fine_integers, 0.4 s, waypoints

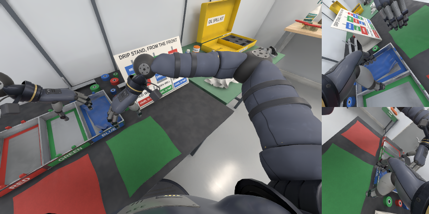R 390 85 130, 1 0 -100, -37 93 0, 78, tips 15 0 125, 21 93 125, 4 93 126, -13 93 122, -27 94 108. L 461 299 127, 0 0 -100, -53 85 0, 78, tips 15 0 125, 21 -93 125, 4 -93 126, -13 -94 122, -28 -95 107. Base. Head -8 50. Camera 127 -10 506, 64 -9 -77, -14 -99 0
38976,8472,13024,-5969,30752,5,7822,1481,-21,12456,2119,9337,12522,412,9266,12571,-1286,9347,12194,-2706,9353,10758,46058,29947,12702,8710,-30152,-28,7812,1478,8,12470,2089,-9317,12538,401,-9292,12559,-1273,-9385,12171,-2783,-9452,10725,0,0,0,-1383,8726

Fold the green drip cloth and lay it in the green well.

28989,2674,8986,-7480,30484,5,7824,1489,-10,12459,2115,9358,12519,418,9243,12565,-1282,9369,12192,-2727,9521,10736,41185,15829,8700,8090,-30314,26,7806,1486,-2,12474,2084,-9338,12535,405,-9315,12559,-1264,-9345,12194,-2791,-9421,10733,8,0,-3,-1378,8726
